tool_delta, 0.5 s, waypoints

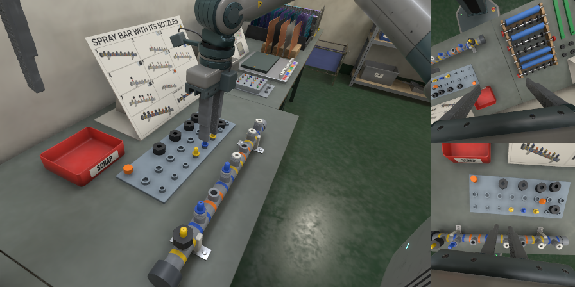R 18 340 477, 1 100 -1, 54 1 84, 27. L -258 151 238, 0 100 0, -63 0 -78, 128. Base. Camera 470, 6 61 79, 99 -10 0

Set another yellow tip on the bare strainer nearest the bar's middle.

R549525558500501500500 L501500500500500500500 B500500500
